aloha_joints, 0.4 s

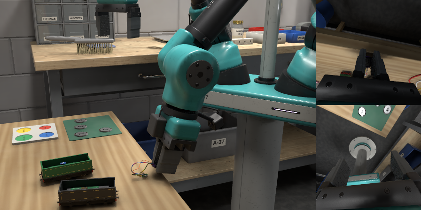R joints -14 22 112 -24 54 30, 550 -217 243, 0 0 -100, 0 -100 0, 88. L joints -16 57 89 -28 28 3, 730 44 22, 20 -17 -96, 57 82 -3, 14. Camera 1228 369 329, -79 -54 -30, -56 83 0
[-0.273, 1.001, 1.556, -0.483, 0.484, 0.060, 0.15, -0.251, 0.387, 1.949, -0.423, 0.941, 0.526, 0.94]

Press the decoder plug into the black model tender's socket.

[-0.314, 0.898, 1.557, -0.412, 0.587, 0.016, 0.11, -0.251, 0.387, 1.948, -0.423, 0.941, 0.525, 0.37]
